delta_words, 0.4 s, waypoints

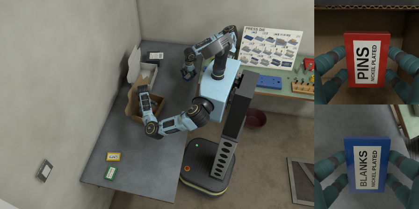R 157 1386 1330, 0 100 0, 74 0 -67, 50, tips 19 -32 131, 19 34 131, -19 33 131, -19 -33 131. L -160 1395 1017, 1 100 -1, -42 0 -91, 50, tips 19 33 131, 19 -33 131, -19 -33 131, -19 33 131. Base. Camera 1462, -5 79 61, 100 6 0

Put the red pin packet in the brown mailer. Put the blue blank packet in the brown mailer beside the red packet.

R near 1 cw 1 tipleft 1 close 14t500509499i500487498m500487498r500512498 L down 49 near 1 tipaway 0 close 14t500492499i500514498m500513498r500486498 B500500500
